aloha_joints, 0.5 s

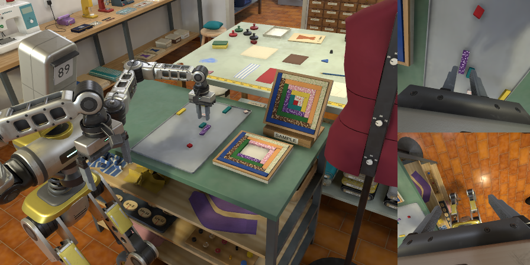R joints 150 17 -119 78 -35 99 -130, 394 -86 369, 0 0 -100, 0 -100 0, 110. L joints 77 121 -80 100 96 -87 -104, 180 606 86, 1 0 -100, -99 -11 0, 29. Torso joints 318. Base. Camera 1002 -487 927, -51 65 -56, 82 57 -8
[1.349, 2.117, -1.404, 1.753, 1.683, -1.523, -1.822, 0.27, 2.618, 0.299, -2.081, 1.358, -0.604, 1.725, -2.275, 1.00, 0.318, 0.000, 0.000, 0.000]

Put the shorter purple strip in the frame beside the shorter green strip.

[1.336, 2.090, -1.595, 1.745, 1.651, -1.321, -1.822, 0.27, 2.618, 0.300, -2.081, 1.360, -0.604, 1.725, -2.274, 1.00, 0.318, 0.000, 0.000, 0.000]
